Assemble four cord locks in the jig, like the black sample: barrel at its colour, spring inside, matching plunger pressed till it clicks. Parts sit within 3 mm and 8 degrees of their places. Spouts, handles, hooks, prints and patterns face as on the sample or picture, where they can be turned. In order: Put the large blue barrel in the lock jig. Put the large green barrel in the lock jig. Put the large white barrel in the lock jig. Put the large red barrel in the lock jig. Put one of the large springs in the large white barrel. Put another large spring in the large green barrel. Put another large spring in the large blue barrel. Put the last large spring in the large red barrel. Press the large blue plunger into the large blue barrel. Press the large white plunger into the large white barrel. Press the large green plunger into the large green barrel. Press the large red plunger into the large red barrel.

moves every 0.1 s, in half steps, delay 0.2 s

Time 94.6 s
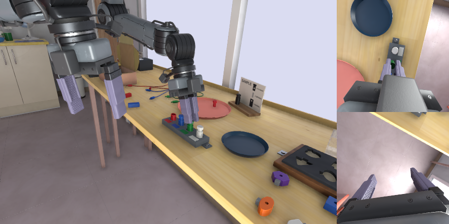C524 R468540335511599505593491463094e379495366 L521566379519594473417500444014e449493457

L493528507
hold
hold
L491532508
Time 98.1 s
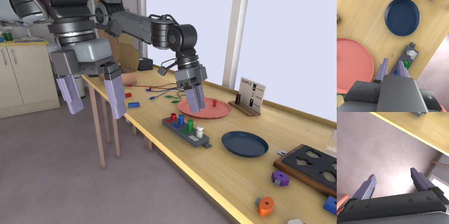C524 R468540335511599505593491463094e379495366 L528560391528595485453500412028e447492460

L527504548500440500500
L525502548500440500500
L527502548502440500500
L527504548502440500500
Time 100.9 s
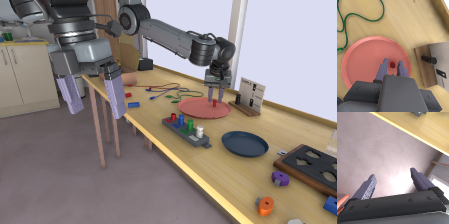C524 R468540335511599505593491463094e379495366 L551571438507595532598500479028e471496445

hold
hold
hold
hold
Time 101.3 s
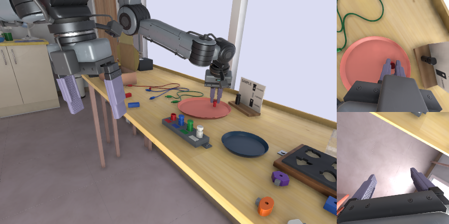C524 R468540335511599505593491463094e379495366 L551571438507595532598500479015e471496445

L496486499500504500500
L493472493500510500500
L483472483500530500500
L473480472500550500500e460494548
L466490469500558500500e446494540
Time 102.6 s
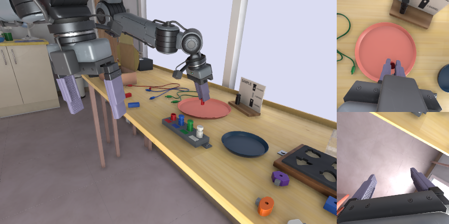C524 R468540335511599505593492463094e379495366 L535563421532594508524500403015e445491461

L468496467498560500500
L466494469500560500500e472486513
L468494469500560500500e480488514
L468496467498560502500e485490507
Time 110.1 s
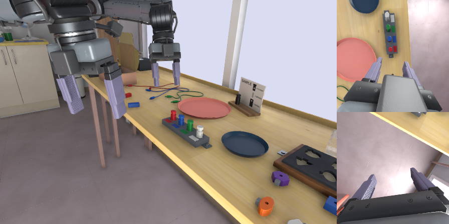C524 R468540335511599505593491463094e379495366 L502546406510595469405500469060e433483472

hold
hold
hold
hold
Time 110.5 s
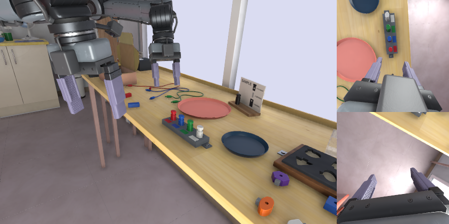C524 R468540335511599505593491463094e379495366 L502546406510595469405500469060e433483472

done
